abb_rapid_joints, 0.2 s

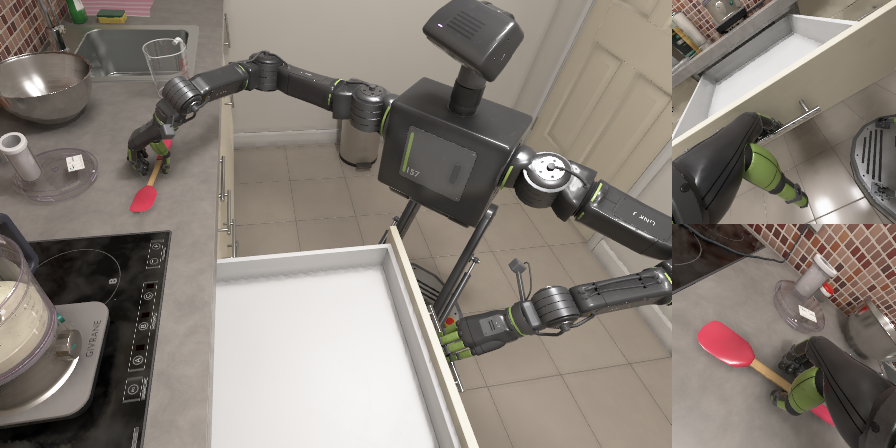R joints 88 87 -77 94 -120 80 -123, 446 -588 915, 0 0 -100, 65 -76 0, 33, tips 15 23 124, 21 71 125, 4 71 125, -12 71 122, -27 73 109. L joints 66 88 -85 134 87 -39 -1, 318 230 781, -11 -13 -99, -70 71 -1, 96, tips 15 12 123, 21 -106 124, 4 -106 125, -13 -106 122, -28 -102 104. Torso joints 294. Camera 856 202 1585, -59 -35 -73, -57 82 7
T_ROB_R: MoveAbsJ [88.3,86.7,-77.3,94.3,-120.4,80.1,-123.1], vmax, fine, tool0;
T_ROB_R: g_MoveTo 33.0;
T_ROB_R: Set_thumb [14.6,22.8,124.2];
T_ROB_R: Set_index [20.9,70.9,125.4];
T_ROB_R: Set_middle [4.0,70.7,125.4];
T_ROB_R: Set_ring [-12.4,71.3,121.7];
T_ROB_R: Set_little [-27.4,73.3,109.1];
T_ROB_L: MoveAbsJ [65.8,88.3,-84.9,133.6,86.7,-38.8,-1.2], vmax, fine, tool0;
T_ROB_L: g_MoveTo 96.0;
T_ROB_L: Set_thumb [15.1,12.3,123.0];
T_ROB_L: Set_index [21.4,-106.2,124.1];
T_ROB_L: Set_middle [4.0,-106.2,125.3];
T_ROB_L: Set_ring [-12.5,-106.4,122.0];
T_ROB_L: Set_little [-27.9,-102.0,103.6];
Set_torso [293.5];

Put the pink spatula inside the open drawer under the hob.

T_ROB_R: MoveAbsJ [88.0,86.8,-77.6,94.4,-120.2,79.9,-123.0], vmax, fine, tool0;
T_ROB_R: g_MoveTo 27.3;
T_ROB_R: Set_thumb [14.6,27.7,124.2];
T_ROB_R: Set_index [20.9,65.9,125.3];
T_ROB_R: Set_middle [4.0,65.7,125.4];
T_ROB_R: Set_ring [-12.4,66.3,121.7];
T_ROB_R: Set_little [-27.4,68.3,109.1];
T_ROB_L: MoveAbsJ [65.5,89.1,-85.4,133.7,87.1,-39.0,-2.1], vmax, fine, tool0;
T_ROB_L: g_MoveTo 89.0;
T_ROB_L: Set_thumb [15.1,12.0,123.1];
T_ROB_L: Set_index [20.7,-88.6,128.4];
T_ROB_L: Set_ring [-12.5,-106.9,121.5];
T_ROB_L: Set_little [-28.9,-104.1,102.6];
